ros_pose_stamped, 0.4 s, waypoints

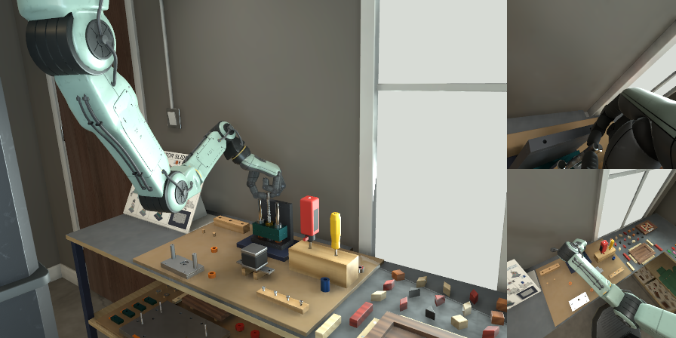R 696 155 186, 5 -4 -100, 73 -68 6, 2, tips 23 40 128, 26 67 131, 8 54 76, -13 52 67. Base. Camera -233 -786 641, 66 71 -26, 72 -69 -6
pose: {position: {x: 0.6964, y: 0.1549, z: 0.1862}, orientation: {x: 0.916, y: 0.400, z: 0.014, w: 0.028}}
gripper: {position: 0.0015}
thumb: {thumb_x: 0.0232, thumb_y: 0.0399, thumb_z: 0.1284}
index: {index_x: 0.0261, index_y: 0.0673, index_z: 0.1314}
middle: {middle_x: 0.0081, middle_y: 0.0538, middle_z: 0.0760}
ring: {ring_x: -0.0133, ring_y: 0.0520, ring_z: 0.0675}
base: {forward: 0.0000, left: 0.0000, turn_left: 0.000}

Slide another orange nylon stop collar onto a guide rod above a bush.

pose: {position: {x: 0.6962, y: 0.1548, z: 0.1860}, orientation: {x: 0.916, y: 0.400, z: 0.013, w: 0.028}}
gripper: {position: 0.0123}
thumb: {thumb_x: 0.0222, thumb_y: 0.0341, thumb_z: 0.1283}
index: {index_x: 0.0246, index_y: 0.0771, index_z: 0.1302}
middle: {middle_x: 0.0081, middle_y: 0.0535, middle_z: 0.0841}
ring: {ring_x: -0.0133, ring_y: 0.0486, ring_z: 0.0765}
